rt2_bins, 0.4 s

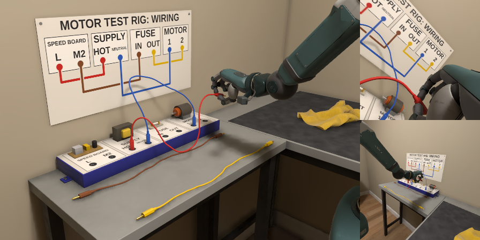R 535 -207 162, 61 -25 -75, 66 -37 66, 1, tips 18 34 106, 20 56 107, 6 45 62. Base. Camera 142 715 459, 46 -82 -35, -87 -49 0

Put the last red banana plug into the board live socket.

0 152 192 144 189 83 139 255 128 129 127 128 127 128 128 128 128 128 128 128
